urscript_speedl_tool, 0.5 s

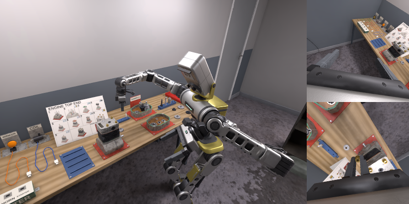R -206 622 1041, 0 100 0, 24 0 -97, 13. L 69 472 491, -82 58 -7, -8 0 100, 110. Base. Camera 893, 2 47 88, 100 -4 0

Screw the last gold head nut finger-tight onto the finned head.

speedl(in_tool([-0.040, -0.004, -0.044, -0.01, 0.00, -0.56]), a=5) # right
rq_move(255) # right
speedl(in_tool([0.000, 0.000, 0.000, 0.00, 0.00, 0.00]), a=5) # left
rq_move(0) # left
set_base([0.000, 0.000, 0.000])
